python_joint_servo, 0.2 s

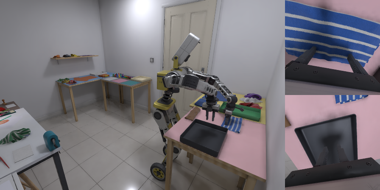R joints 110 46 -126 121 -94 64 -9, 385 -188 887, 9 -1 -100, 99 -15 9, 30. L joints 77 12 -104 63 86 -70 45, 513 63 774, 0 0 -100, -15 -99 0, 103. Torso joints 399. Base. Camera 428 -1255 1429, -49 80 -34, 86 51 -2
right.servo_j([1.917, 0.803, -2.193, 2.109, -1.640, 1.116, -0.157])
right.gripper.move(0.030)
left.servo_j([1.350, 0.215, -1.815, 1.106, 1.504, -1.219, 0.778])
left.gripper.move(0.103)
torso.move(0.399)
base.move(0.000, 0.000, 0.000)

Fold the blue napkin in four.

right.servo_j([1.917, 0.803, -2.193, 2.108, -1.639, 1.116, -0.158])
left.servo_j([1.345, 0.200, -1.810, 1.072, 1.508, -1.220, 0.758])
